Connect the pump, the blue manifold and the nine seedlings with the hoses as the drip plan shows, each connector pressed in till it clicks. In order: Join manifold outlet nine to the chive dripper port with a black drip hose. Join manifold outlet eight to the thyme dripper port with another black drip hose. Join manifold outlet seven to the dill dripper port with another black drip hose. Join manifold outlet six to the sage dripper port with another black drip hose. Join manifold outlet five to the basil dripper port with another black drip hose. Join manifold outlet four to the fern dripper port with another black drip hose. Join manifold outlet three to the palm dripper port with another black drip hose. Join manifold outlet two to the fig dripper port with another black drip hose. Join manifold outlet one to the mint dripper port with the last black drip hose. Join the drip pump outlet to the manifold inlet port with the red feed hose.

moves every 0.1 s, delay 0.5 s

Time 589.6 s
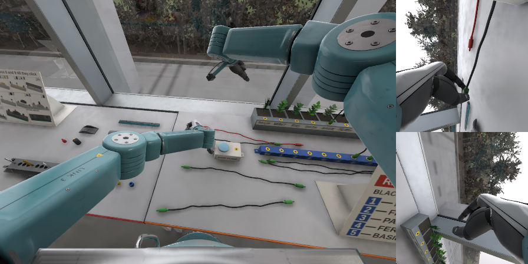C551 R549574384571570500500500600010t515529624i516564625m506544574e560525304 L484641367433571523475508404002t512466624i516442626m507456566e456576295 E500550

R493528488502502500500 L469491501503501500500e457503505
R490540484503502500500 L455487504503501500500t503492498i501507498e447498506
R490545481503503500500 L451484506502500500500t503491498i501508498e448492505
R491549480502503500500e500530503 L450482508502498500500t503490497i501509497m500499499e452488503
R491550480502503500500 L450482509501497500500t502493498i500506498e458486502
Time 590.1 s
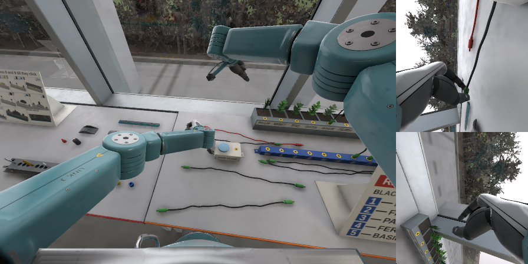C551 R549574384571571500501500600010t515529624i516564625m506544574e560525304 L484641367433571524474508404002t512466625i516442626m507456566e456576295 E500550

R491550480502503500500 L450482511500496500500
R490549480501502500500 L451481511499495500500m500500501
R489548481501502500500e491537496 L451484509499494500500i501507498
R489546483501503500500 L452486508498493501500
R488542485501503500500 L457491506497493500500
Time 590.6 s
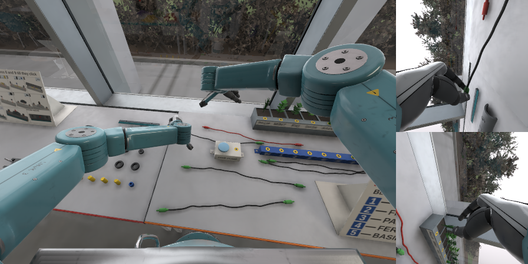C551 R544597375571571500505496600010t515529624i516564625m506544574e560535305 L460633370434570527475513404002t513466625i516442626m507456565e431573298 E500550

R488537488501502500500e483533491 L463494504497493500500
R491533492501501500500e487534489 L474496502498494500500
R495529495500501500500e489531488 L485497501499496500500
R498518498e493519492 L494499500
L498500500
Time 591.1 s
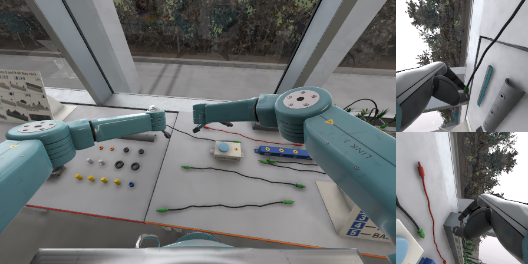C551 R538622365571571498510493599010t515529624i516564625m506544574e555553304 L434625375431570518484510402002t513466625i516442626m507455566e414567297 E500550

R500500500
L500500500
hold
hold
hold
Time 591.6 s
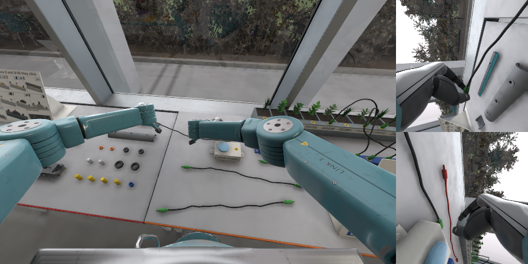C551 R535636362571570496513493599010t515529624i516564625m506544574e548568299 L425623376430571511492508401002t513466625i516442626m507455566e409565295 E500550

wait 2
R510499498501505500500
R522499496501510500500e511505499
R530499495500513500500e515506499
R534499495500514500500e515504501
R534499495500514500500e515500502
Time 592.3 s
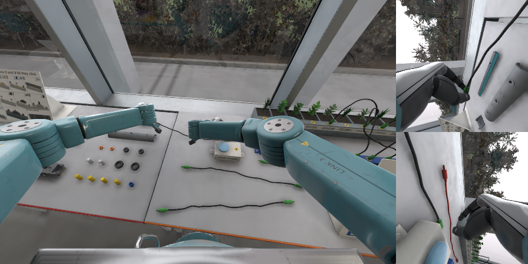C551 R535636362571571497512492599010t515529624i516564625m506544574e548568299 L425623376430571512491508401002t513466625i516442626m507455566e409565295 E500550

R530499495500513500500
R519499497500508499500
hold
hold
hold
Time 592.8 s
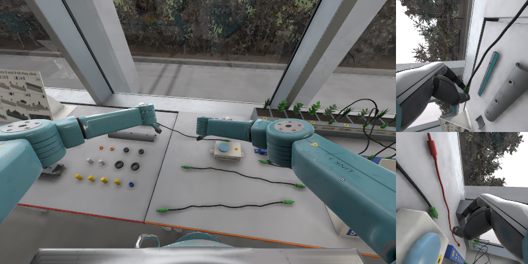C551 R548636359569571483532492595010t515529624i516564625m506544574e554570299 L425623376430571512491508401002t513466625i516442626m507455566e409565295 E500550

hold
hold
B500500507
B499501523
B497502540
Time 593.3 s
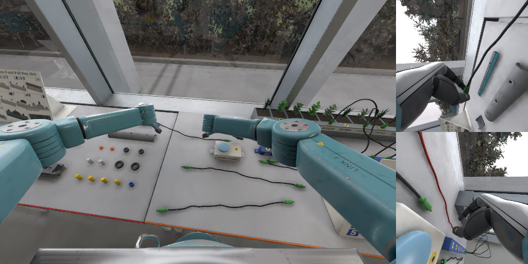C551 R554635357567570477540492591010t515529624i516564625m506544574e557570299 L425623376430571512491508401002t513466625i516442626m507455566e409565295 E500550

B496502549
B497502547
Lt501493498 B498502535
B499501517
hold
hold
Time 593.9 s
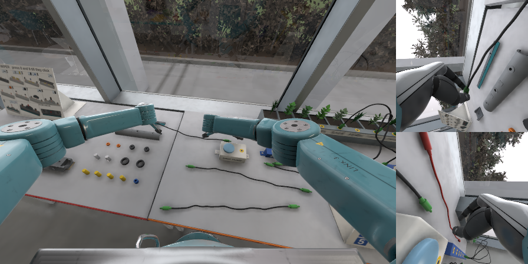C551 R554636357567570477540492591010t515529624i516564625m506544574e557570299 L424623376430571511492508401002t513466625i516442626m507455566e409565295 E500550

hold
hold
hold
hold
hold
